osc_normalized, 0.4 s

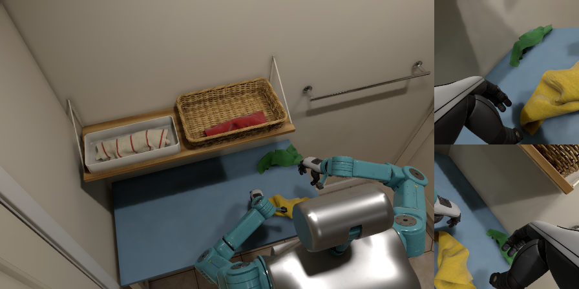R 420 -152 264, 0 -1 -100, 97 25 0, 44, tips 15 17 124, 21 76 125, 4 76 125. L 444 40 74, 0 0 -100, -100 7 0, 44, tips 15 -18 124, 21 -76 125, 4 -76 125. Base. Camera -164 346 1386, 60 -14 -79, -27 -96 -3

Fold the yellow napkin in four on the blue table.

[0.000, 0.000, 0.000, 0.000, 0.000, 0.000, 0.08, 0.000, 0.000, 0.000, 0.000, 0.000, 0.000, 0.000, 0.000, 0.000, 0.023, -0.023, -0.264, 0.000, 0.000, 0.000, 0.09, 0.000, 0.000, 0.000, 0.000, 0.000, 0.000, 0.000, 0.000, 0.000, 0.000, 0.000, 0.000]
